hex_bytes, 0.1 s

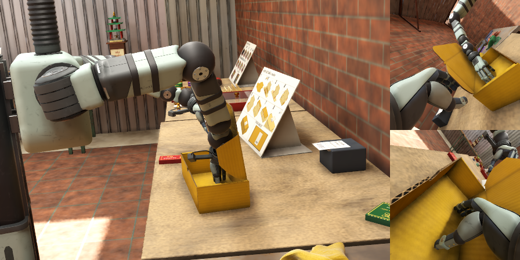R 30 523 1366, 1 100 3, -2 -2 100, 77, tips 13 -6 104, 17 83 106, 3 84 105, -11 83 102. L 23 402 1570, 29 79 -54, -36 61 70, 26, tips 13 -20 104, 17 -58 105, 3 -59 105, -10 -59 103. Base. Camera 537, -2 25 97, 100 7 0

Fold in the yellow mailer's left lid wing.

8008008008008008003A28008008008008008008008008008008008008747C283C83B82581CAC4800800800800800800800800800800800800800800800
